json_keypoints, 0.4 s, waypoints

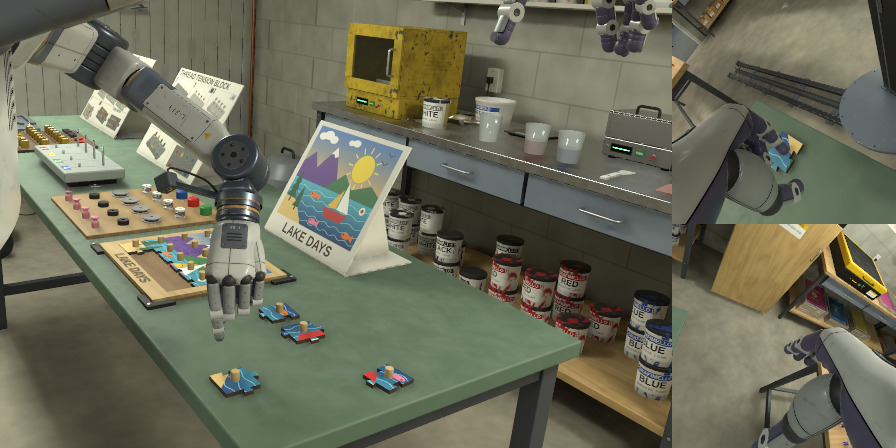R 607 -13 469, 0 0 -100, 100 0 0, 96, tips 15 -12 123, 21 106 124, 4 106 125, -13 107 122, -28 104 102. L 335 252 62, -1 1 -100, 17 99 1, 18, tips 15 -24 124, 15 -70 125, 6 -43 74, -10 -41 66, -21 -39 59. Camera 247 -568 478, 27 91 -31, 96 -26 7
{"right": {"points": [607.2, -13.3, 588.6, 549.1, -13.3, 468.6, 665.1, -13.3, 468.5], "thumb": [15.0, -12.0, 123.1], "index": [21.1, 105.6, 124.2], "middle": [4.0, 106.3, 125.3], "ring": [-12.5, 106.7, 121.6], "little": [-28.1, 104.4, 102.2]}, "left": {"points": [336.1, 251.0, 182.1, 337.7, 270.7, 62.2, 331.4, 233.5, 61.9], "thumb": [15.2, -24.1, 124.2], "index": [15.1, -70.2, 125.1], "middle": [6.2, -43.4, 73.9], "ring": [-10.0, -40.5, 65.7], "little": [-21.5, -39.2, 59.2]}}

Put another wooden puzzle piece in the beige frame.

{"right": {"points": [607.3, -13.4, 588.5, 549.2, -13.4, 468.6, 665.2, -13.4, 468.5]}, "left": {"points": [349.3, 197.6, 162.7, 347.6, 216.4, 42.7, 350.7, 179.0, 42.7], "thumb": [15.2, -23.6, 124.3], "index": [14.9, -69.9, 125.2], "middle": [6.0, -43.8, 74.0], "ring": [-10.0, -40.5, 65.6], "little": [-21.2, -39.3, 59.3]}}
